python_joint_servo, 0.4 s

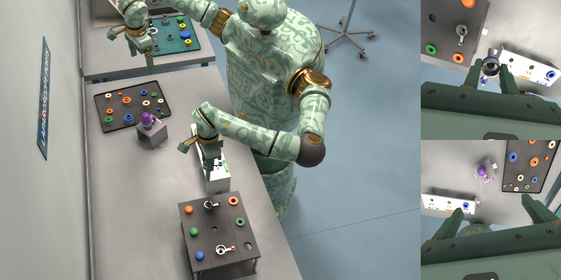R joints 136 43 -99 98 -107 128 -170, 463 -220 388, 0 0 -100, 0 -100 0, 110. L joints 112 44 -90 103 141 -119 -95, 487 209 266, 0 1 -100, -27 -96 -1, 33. Torso joints 284. Base. Camera 920 810 1254, -38 -52 -76, -80 59 0
right.servo_j([2.366, 0.756, -1.733, 1.706, -1.876, 2.228, -2.971])
right.gripper.move(0.110)
left.servo_j([1.958, 0.774, -1.568, 1.805, 2.463, -2.085, -1.666])
left.gripper.move(0.033)
torso.move(0.284)
base.move(0.000, 0.000, 0.000)

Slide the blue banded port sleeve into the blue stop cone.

right.servo_j([2.362, 0.758, -1.732, 1.708, -1.876, 2.225, -2.969])
left.servo_j([1.976, 0.568, -1.608, 1.962, 2.417, -1.926, -1.403])
torso.move(0.285)
